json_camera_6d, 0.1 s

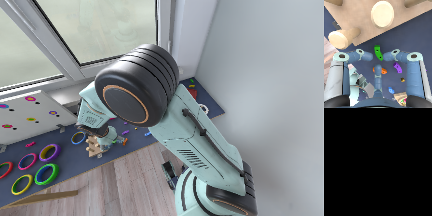R -271 193 619, 0 56 83, 54 -70 47, 26, tips 0 -21 132, 18 11 133, -18 10 133. Base. Camera 640, 0 -56 -83
{"arm": {"position": [-0.271, 0.193, 0.619], "rotation": [-0.845, -0.443, 0.300, 0.535, -0.701, 0.472], "gripper": 0.026, "thumb": [0.000, -0.021, 0.132], "index": [0.018, 0.011, 0.133], "middle": [-0.018, 0.010, 0.133]}, "base": [0.000, 0.000, 0.000]}

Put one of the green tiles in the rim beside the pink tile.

{"arm": {"position": [-0.272, 0.198, 0.627], "rotation": [-0.845, -0.443, 0.300, 0.535, -0.701, 0.472], "gripper": 0.026, "thumb": [0.000, -0.021, 0.132], "index": [0.018, 0.010, 0.133], "middle": [-0.018, 0.011, 0.133]}, "base": [0.000, 0.000, 0.000]}
